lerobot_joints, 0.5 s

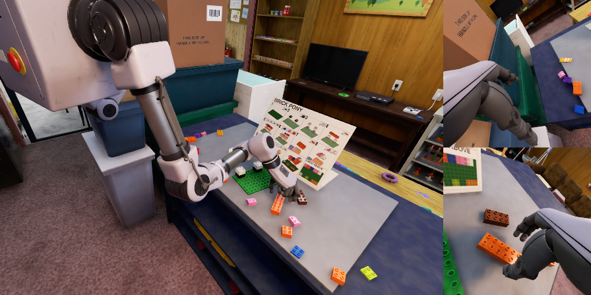R joints 2 14 84 -22 -82 85, 415 -475 62, 0 0 -100, 13 -99 0, 58, tips 15 10 125, 24 83 125, 5 83 125, -11 40 66, -27 38 59. L joints 20 2 131 2 -114 1, 470 275 352, 0 0 -100, -100 0 0, 96, tips 15 12 123, 26 -105 124, 5 -106 125, -16 -106 122, -40 -102 103. Torso joints 700. Base. Camera -233 -596 642, 72 45 -53, 56 -83 5
{"right_j1.pos": 1.8, "right_j2.pos": 14.4, "right_j3.pos": 84.0, "right_j4.pos": -22.5, "right_j5.pos": -81.7, "right_j6.pos": 85.1, "right_grip.pos": 60, "right_thumb_x.pos": 15.1, "right_thumb_y.pos": 10.4, "right_thumb_z.pos": 124.6, "right_index_x.pos": 23.8, "right_index_y.pos": 83.1, "right_index_z.pos": 125.1, "right_middle_x.pos": 5.0, "right_middle_y.pos": 83.1, "right_middle_z.pos": 124.9, "right_ring_x.pos": -11.3, "right_ring_y.pos": 39.8, "right_ring_z.pos": 66.0, "right_little_x.pos": -27.1, "right_little_y.pos": 37.7, "right_little_z.pos": 59.3, "left_j1.pos": 20.5, "left_j2.pos": 1.5, "left_j3.pos": 130.6, "left_j4.pos": 1.6, "left_j5.pos": -114.1, "left_j6.pos": 1.1, "left_grip.pos": 100, "left_thumb_x.pos": 15.0, "left_thumb_y.pos": 12.0, "left_thumb_z.pos": 123.1, "left_index_x.pos": 25.9, "left_index_y.pos": -105.4, "left_index_z.pos": 124.4, "left_middle_x.pos": 5.0, "left_middle_y.pos": -106.2, "left_middle_z.pos": 125.3, "left_ring_x.pos": -16.1, "left_ring_y.pos": -106.3, "left_ring_z.pos": 121.7, "left_little_x.pos": -39.7, "left_little_y.pos": -102.0, "left_little_z.pos": 103.2, "t1.pos": 700.3, "forward.pos": 0.0, "left.pos": 0.0, "turn_left.pos": 0.0}

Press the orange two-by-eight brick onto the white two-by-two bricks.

{"right_j1.pos": 1.9, "right_j2.pos": 13.3, "right_j3.pos": 79.4, "right_j4.pos": -24.0, "right_j5.pos": -77.0, "right_j6.pos": 87.4, "right_grip.pos": 46, "right_thumb_x.pos": 15.1, "right_thumb_y.pos": 16.9, "right_thumb_z.pos": 124.6, "right_index_x.pos": 23.5, "right_index_y.pos": 75.0, "right_index_z.pos": 125.1, "right_middle_x.pos": 5.0, "right_middle_y.pos": 75.4, "right_middle_z.pos": 125.0, "right_ring_x.pos": -11.5, "right_ring_y.pos": 39.8, "right_ring_z.pos": 66.1, "right_little_x.pos": -27.1, "right_little_y.pos": 37.8, "right_little_z.pos": 59.1, "left_j1.pos": 20.4, "left_j2.pos": 1.5, "left_j3.pos": 130.7, "left_j4.pos": 1.6, "left_j5.pos": -114.1, "left_j6.pos": 1.1, "left_grip.pos": 100, "left_thumb_x.pos": 15.0, "left_thumb_y.pos": 12.0, "left_thumb_z.pos": 123.1, "left_index_x.pos": 25.9, "left_index_y.pos": -105.4, "left_index_z.pos": 124.4, "left_middle_x.pos": 5.0, "left_middle_y.pos": -106.2, "left_middle_z.pos": 125.3, "left_ring_x.pos": -16.1, "left_ring_y.pos": -106.3, "left_ring_z.pos": 121.7, "left_little_x.pos": -39.7, "left_little_y.pos": -102.0, "left_little_z.pos": 103.2, "t1.pos": 700.3, "forward.pos": 0.0, "left.pos": 0.0, "turn_left.pos": 0.0}
